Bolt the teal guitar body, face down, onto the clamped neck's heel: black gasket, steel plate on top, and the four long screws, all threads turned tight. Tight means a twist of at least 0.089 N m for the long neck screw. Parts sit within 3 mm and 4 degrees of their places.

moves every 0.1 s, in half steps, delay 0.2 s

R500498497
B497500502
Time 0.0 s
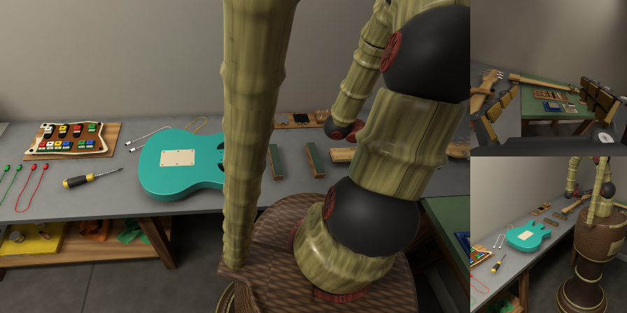C552 R649642372596507472478458412132e578534374

B488501507
B477503514
B465504521
B455505527
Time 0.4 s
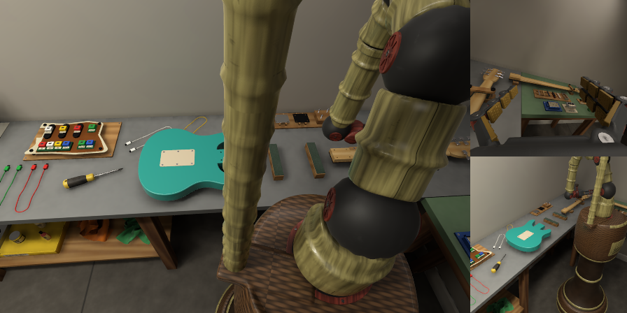C552 R647642371596507474479457412132e577534372

B446505532
B440506535
B435506538
B433506540
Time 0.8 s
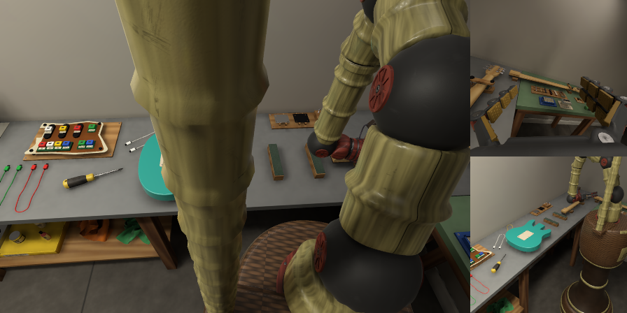C552 R635641360598507480485458411132e564534356

B434506540
B436506538
B441505535
B448505531
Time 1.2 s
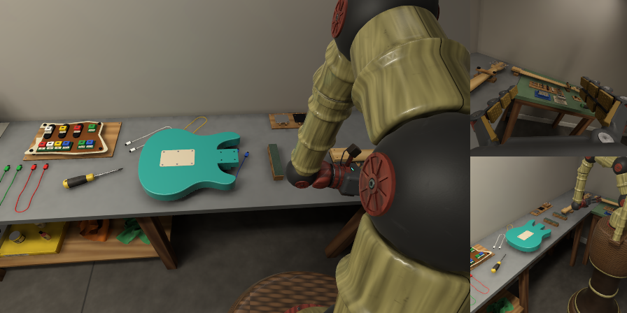C552 R615641340600507493497458409132e547534331

B456504526
B466504520
B478502514
B490501507
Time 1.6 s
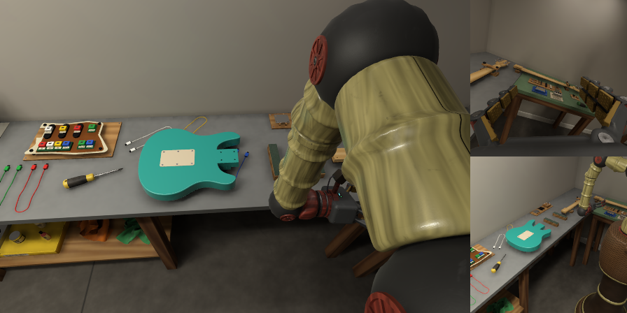C552 R604642325600507502505458410132e536535309

hold
hold
hold
hold
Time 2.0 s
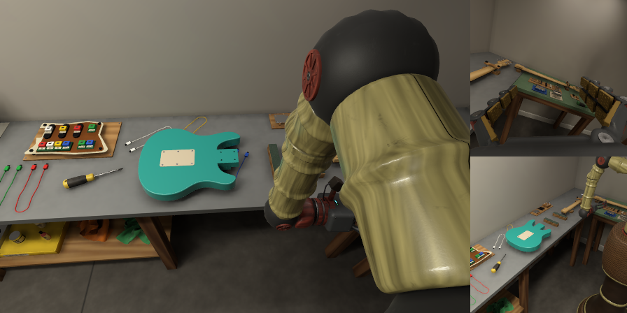C552 R601642323600507504507457410132e533535303

hold
hold
hold
hold
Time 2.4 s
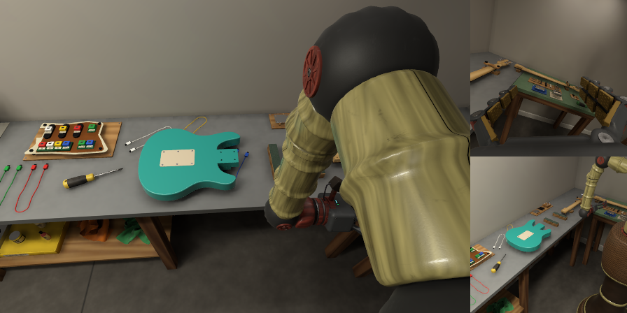C552 R601641323600507504506458410132e533534302

E506500
E527500
R501496496 E558500
E587500
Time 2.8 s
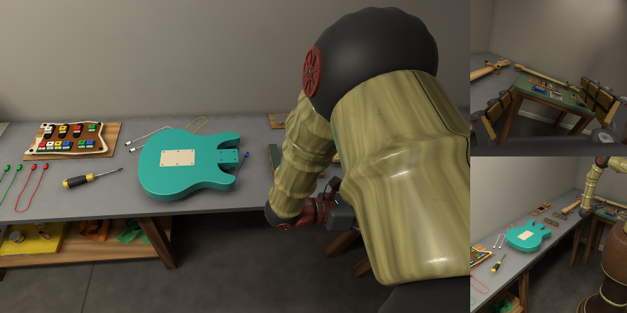C552 R601642323600507504506458410132e533534303

E600500
E592500
E564500
hold
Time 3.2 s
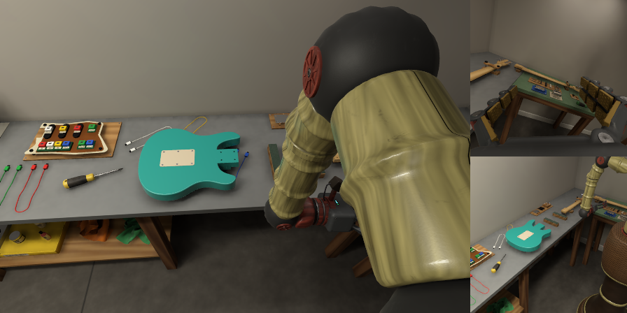C552 R601641323600507504506458410132e533534302

hold
hold
hold
hold
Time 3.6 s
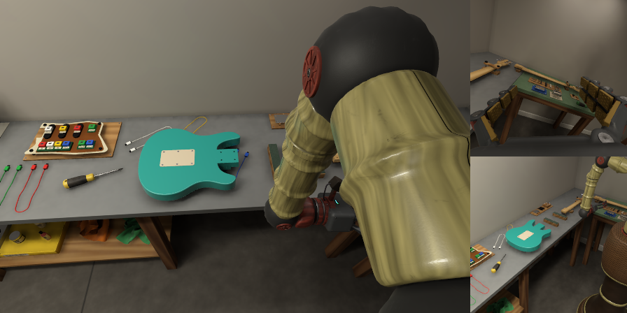C552 R601642323600507504506458410132e533534303

hold
R494498501505506507500
R485498505510512514494
R473498511516518521500
R463500513521526528490
R454500516527532538500
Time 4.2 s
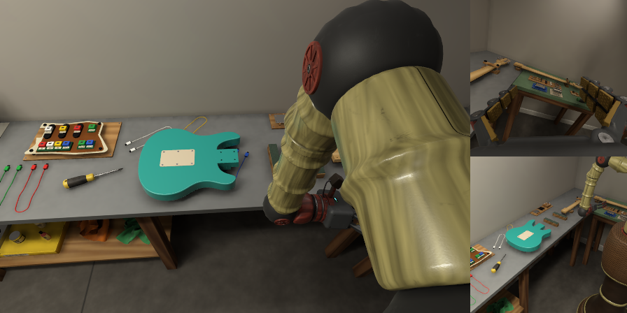C552 R600642323600510501505460409132e532532302

R447500520530534544485
R447500520532536547500
R447502520533536549488
R447504520533536551500
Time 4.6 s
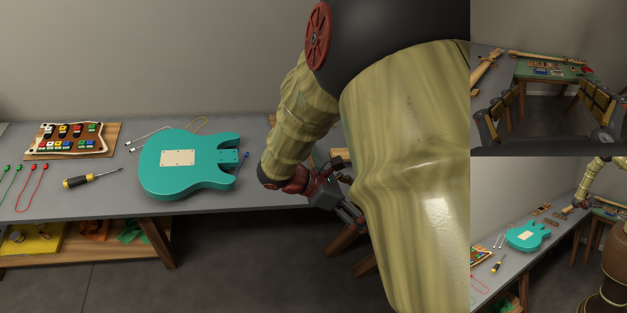C552 R590642327592537484492478403124e530521296

R445502520533534551493
R443502520535534551500
R441502521535534551492
R439502521535534551500
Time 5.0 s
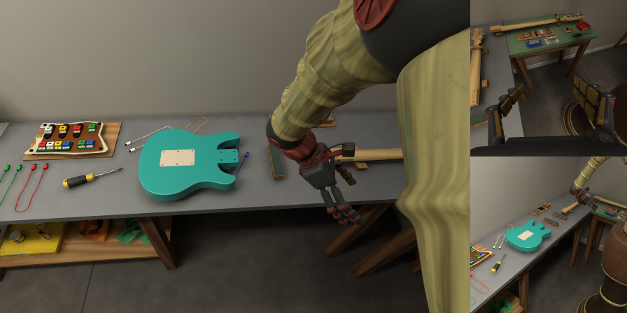C552 R578643332567570477472495404109e534510287

R437502521535534549492
R435502522536536548500
R430502523536536548489
R419504527539524540500
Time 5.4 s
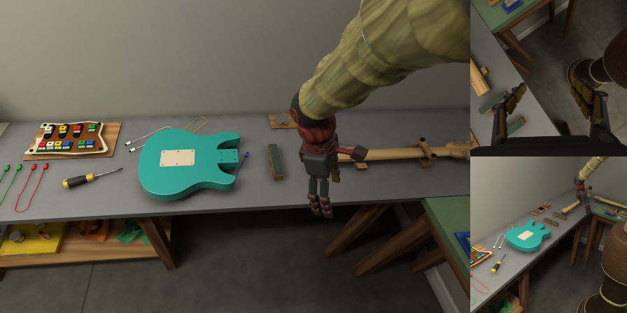C552 R565645337533593486449505414098e539501277

R409506528545508531485
R397508527550486518500
R391510526554470506484
R384516523555460498500
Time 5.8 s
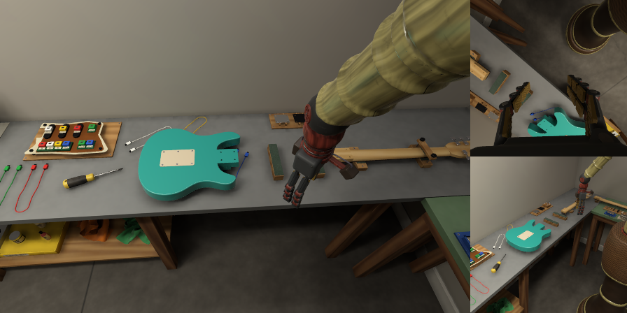C552 R548646343505599511433511426084e540497268

R380520520555456498483
R375526515553458498500
R364530511553460500489
R367538505551468498500
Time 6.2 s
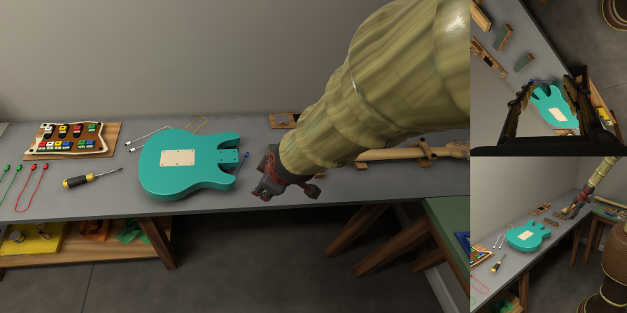C552 R528649349497590543450536421067e533499263

R372546500550476495500
R379556493553486488500
R388564489555490480500
R406570482556494474500
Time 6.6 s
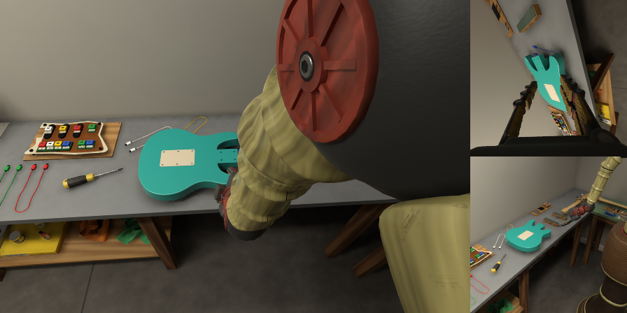C552 R497657352486565574472569434054e517513272

R420570483558496472500
R438570482556498474500
R450570484551500477500
R460572486544500484500
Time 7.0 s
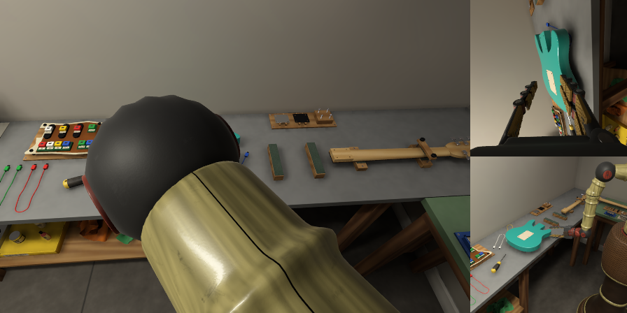C552 R477670351490538592486591461054e487545279

R465574489530498491500
R475568491517498497500
R483550495508498500500
R491532496
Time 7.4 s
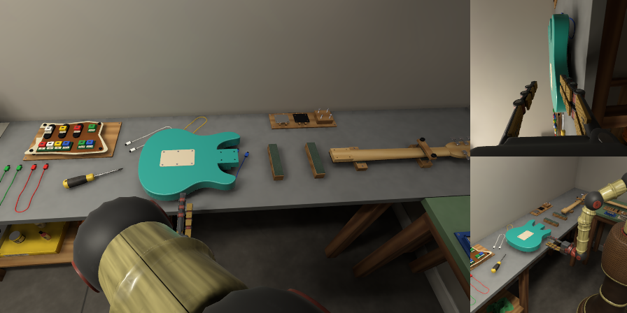C552 R465687349494503600500600497054e472581278

hold
hold
hold
hold
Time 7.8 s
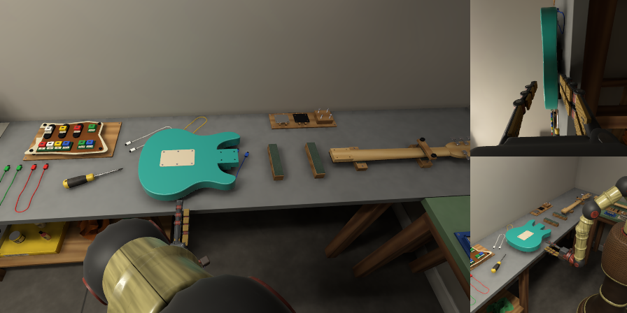C552 R462695348494499600500600501054e470591277

hold
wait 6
R503494496
Re548502460
hold
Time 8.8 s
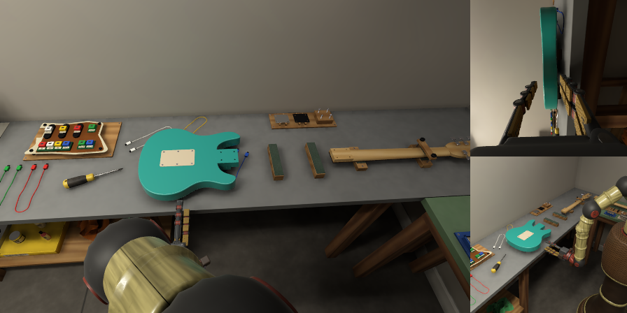C552 R462695348493500600501600500054e470591277

R502496498e548504464
Re548504464
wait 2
R497496514
R490500529500500502500
R484502544
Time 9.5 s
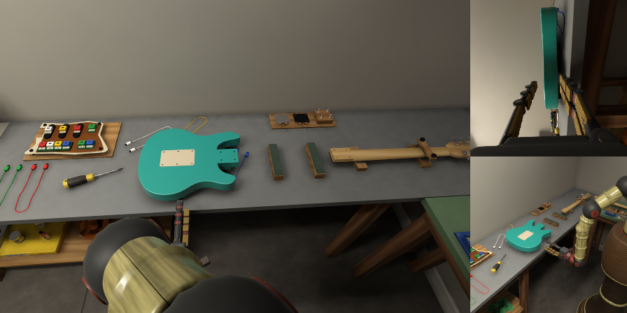C552 R462695348493500600500600500054e470591277

R482502550
R483498556500498502500
R489498557
R493496560
